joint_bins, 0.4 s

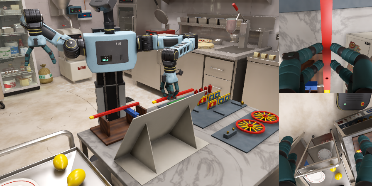R joints 44 132 -20 125 -48 97 104, 264 -394 365, 0 0 -100, 0 100 0, 112, tips 19 -66 131, 19 66 131, -19 66 131, -19 -66 131. L joints 99 59 -100 111 -87 86 70, 445 238 164, 0 1 -100, 95 31 0, 10, tips 19 15 130, 19 -11 131, -19 -10 130, -19 16 131. Torso joints 717. Base. Camera 1523 -227 645, -90 25 -37, 28 96 -2

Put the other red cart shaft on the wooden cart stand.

128 128 129 127 129 129 128 255 128 128 128 128 128 128 128 128 128 128 128 128 133 55 135 92 142 130 162 0 128 128 128 128 128 128 128 128 128 128 129 129 127 128 128 128
